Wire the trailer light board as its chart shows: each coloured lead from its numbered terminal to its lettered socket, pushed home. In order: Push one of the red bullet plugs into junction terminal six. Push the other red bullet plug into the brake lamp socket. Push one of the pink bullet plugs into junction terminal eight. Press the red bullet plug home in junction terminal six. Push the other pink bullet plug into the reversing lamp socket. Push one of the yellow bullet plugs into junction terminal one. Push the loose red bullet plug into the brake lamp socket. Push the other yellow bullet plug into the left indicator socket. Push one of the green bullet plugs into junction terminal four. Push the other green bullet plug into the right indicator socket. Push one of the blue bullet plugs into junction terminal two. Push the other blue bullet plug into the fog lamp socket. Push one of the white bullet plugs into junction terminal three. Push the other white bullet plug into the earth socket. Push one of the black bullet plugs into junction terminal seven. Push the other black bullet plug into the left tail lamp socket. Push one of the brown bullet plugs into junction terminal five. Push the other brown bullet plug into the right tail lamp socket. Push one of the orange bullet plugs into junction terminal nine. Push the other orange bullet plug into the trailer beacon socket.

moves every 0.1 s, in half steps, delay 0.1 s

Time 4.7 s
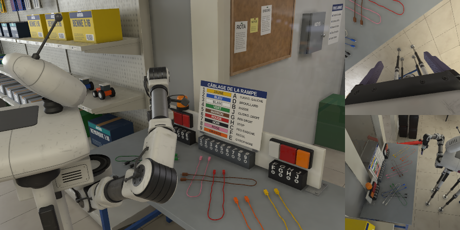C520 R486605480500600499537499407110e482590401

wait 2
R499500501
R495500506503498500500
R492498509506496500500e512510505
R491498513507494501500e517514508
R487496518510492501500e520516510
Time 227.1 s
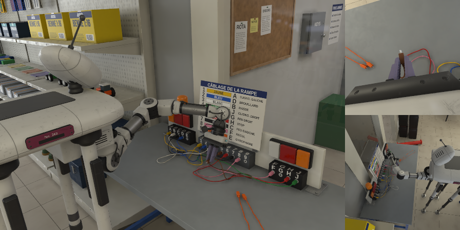C520 R536665552470590468426499567012e465611593

R570490474501404497500e491508509
R571492473499402498500e490502507
R571492473500402500500e491498505
R571494473502402499500
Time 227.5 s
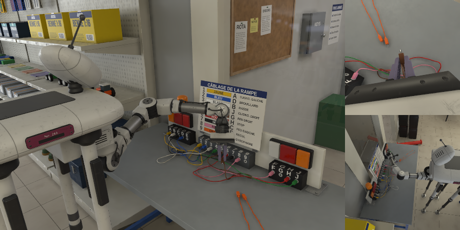C520 R552663546501590457400499497012e464610594

R571494473501402497500e498488496
R571496473501402497500e504478489
R570498474501402497500e518492486
R569498472501404497500e533502481
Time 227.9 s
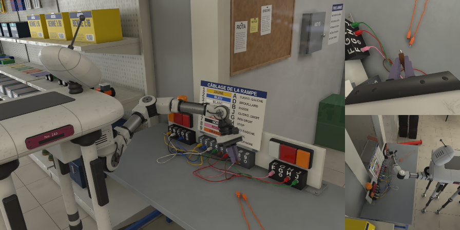C520 R565662541525590465419499441012e464608593

R569500472501406497500e544502471
R569500472501406497500e557498458
R568500475502408499500e567500446
R566500475502410499500e574498433
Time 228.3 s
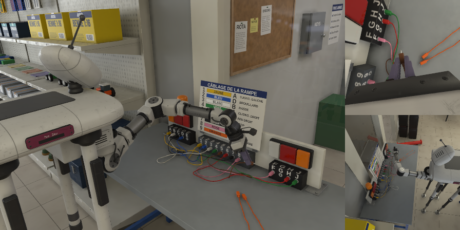C520 R580662535542590491481499402012e476608584

R566502475504412498500e579506422
R564502476504412498500
R563510479504414498500
R562518484504420498500
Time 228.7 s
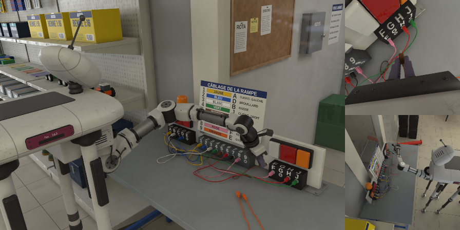C520 R592663531541590514534500406012e488609572

R556540496504440498500
R547562510502462499500e543542435
R537572519502482499500e527542464
R526568520e516538483
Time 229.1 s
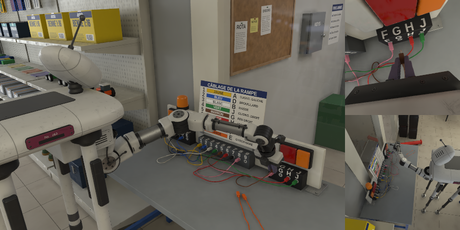C520 R604673531533590529567500425012e503617552

R519560520
R515550517500500500500
R510532511
hold
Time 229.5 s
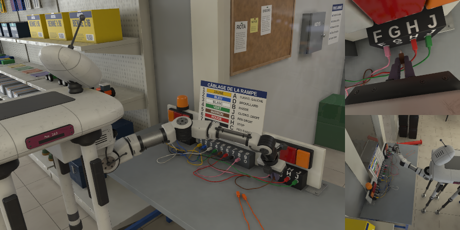C520 R607683534533590529567500426012e504622551

hold
hold
hold
R507500505
R514502511
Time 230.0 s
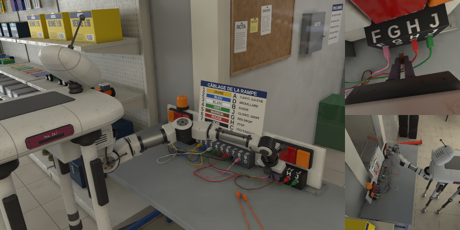C520 R607684534533590530567500426012e504623551

R517502512
R514502511
R512500510
R510500511
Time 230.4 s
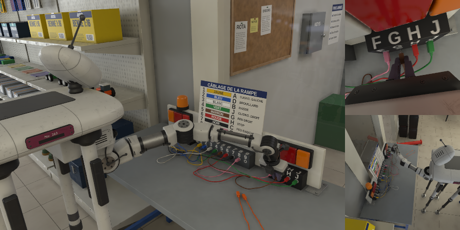C520 R610684536533590529567500426012e505625549

R512500510
R515500512
R516500514
R518500513
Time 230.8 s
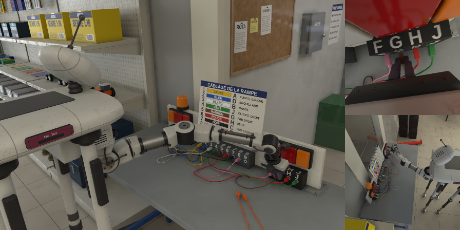C520 R611684538531590529567500426012e507627546

R515500512
hold
hold
R504500503
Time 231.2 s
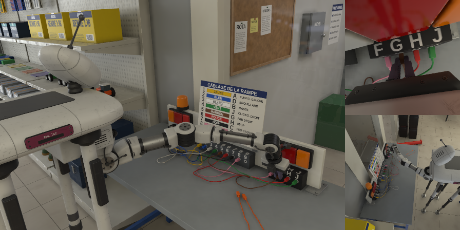C520 R612684539531591529567501426012e507627545

R499500498
R498500496
hold
hold
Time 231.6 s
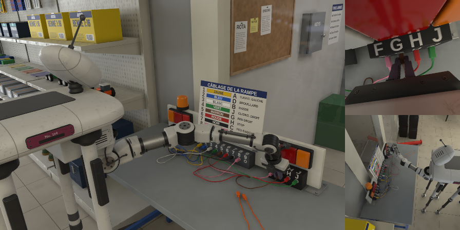C520 R612684539533590530567500426012e506626547

R499500498500500500512
hold
hold
hold
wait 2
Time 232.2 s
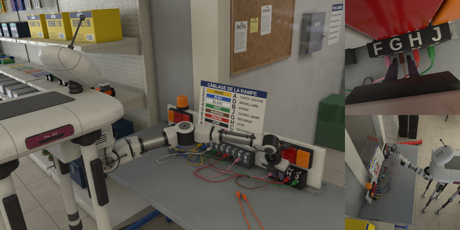C520 R612684538533590530567500426024e506626547

R497496499
R488470490e493472508
R477438480
R468412472
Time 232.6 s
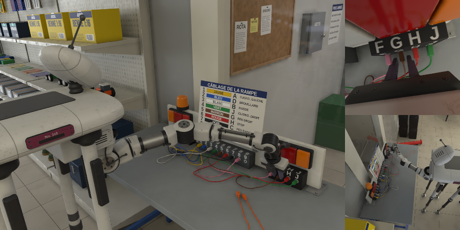C520 R610678536533590530567500426024e505622549

R460408466500496500500
R445428458498484501500e484442508
R426456448498470501503
R408488439499456503500
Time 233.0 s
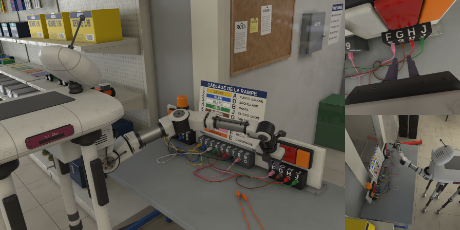C520 R599663528530590532574499433024e501610551

R398510435499446503500e495476491
R391524432498440501500e500484487
R391524432498438501500e504490482
R405520441498446501500e507498483
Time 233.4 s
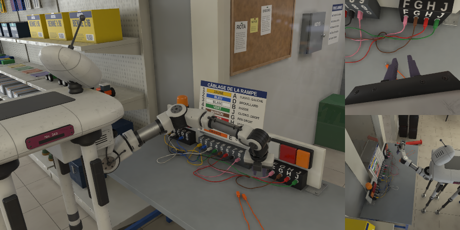C520 R580666516517590540592499462027e500607550

R426516452498458501500e506498486
R457510473501474502500
hold
R497502499
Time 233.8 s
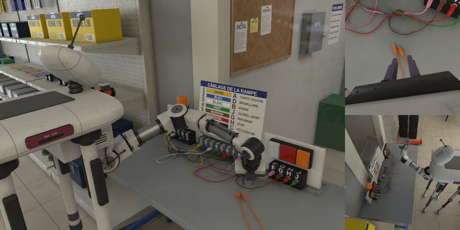C520 R567669508506590543599500486027e501606548

R500502500498500501500
hold
hold
R501522506500490500495
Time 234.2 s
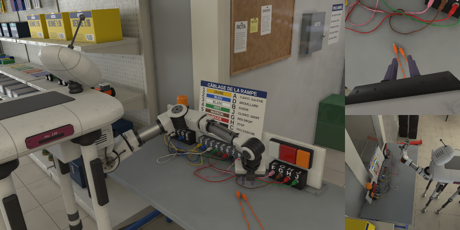C520 R567669508506591542599500486027e501606548

R501546515500478500500
R501564520500470500500
R500566522500468500500
R499562521500472500500e508530498
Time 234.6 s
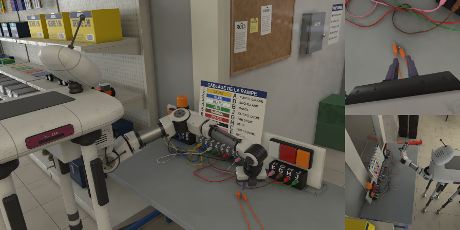C520 R568680511497591542600501505022e504614548

R500554518500480500500e506524499
R500538509501488497500
R499528503
R499522503500500500500
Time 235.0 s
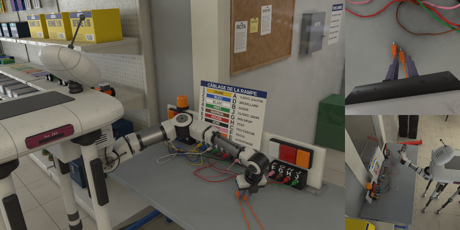C520 R568688514494591542599500515022e504617548

R499520503
R499520503
R500518500
R500510500
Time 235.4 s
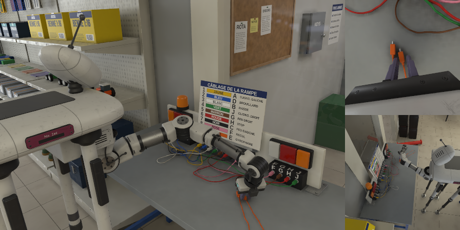C520 R567692514493591542599500515022e505620548

R500504500
hold
R500504500500500500478
hold
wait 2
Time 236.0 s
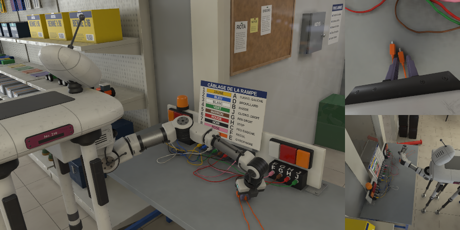C520 R568692514494590542599499515016e505620548

hold
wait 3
R498470501
R500434500
R503404501e487446497
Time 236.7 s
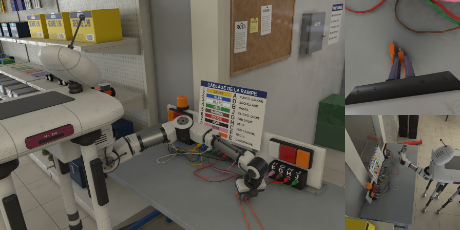C520 R567691514494591542599500515012e505620548

R500398504500502500500
R501402520500512500500
R499416543501524502500
R499446572501540502500
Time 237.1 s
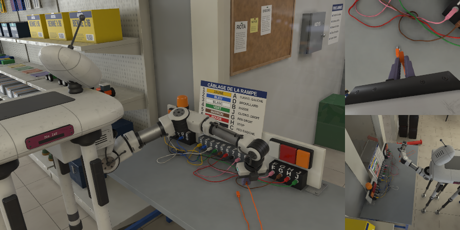C520 R568671515496591542599500511012e502609549

R500474592501552502500e445466582
R501492603500560500500e440488598
R499496604500562500500e435508602
R499496604500560500500e430516601
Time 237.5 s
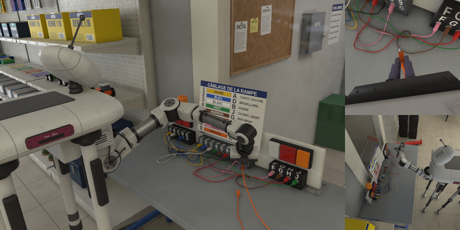C520 R567664532510590542597500477012e491603565

R500498601500558500500e430534596
R503506599502556499500e432540586
R507522593502550499500e437538570
R516542575502538499500e458534546
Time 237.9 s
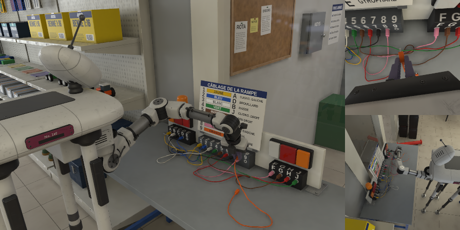C520 R567664553526590535580500440012e477609584

R521558554500522500500e480540528
R523566536500510500500e503538510
R522566525e510534502
R520558517
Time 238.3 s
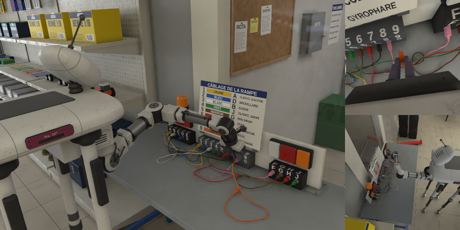C520 R571674566533590530567500426012e472617591

R516548514
R509530509
hold
R500500500
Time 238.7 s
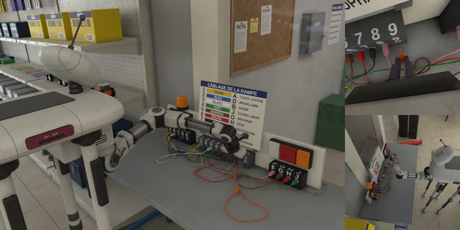C520 R574684569533590530567500426012e474622591

hold
hold
R506500508500502500500
R514500515
R515500517
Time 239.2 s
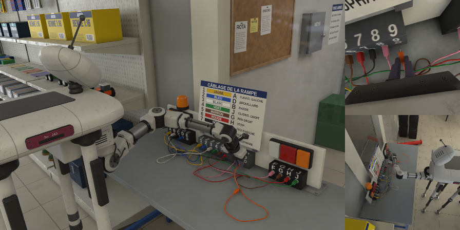C520 R575684570533590530567500426012e474623591

R513500512
R511500508
R511500508
R512500510
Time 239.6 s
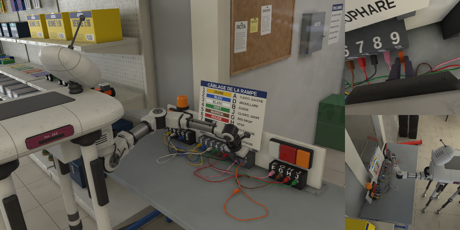C520 R578684572533590529567500426012e475624590

R514500511
R515500512
R518500513
R516500514
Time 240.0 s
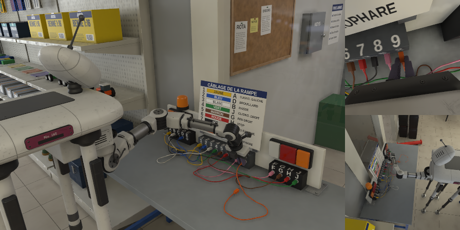C520 R579684574532590529567500426012e476624589

hold
hold
R504500504e498492501
R500500500
R499500498
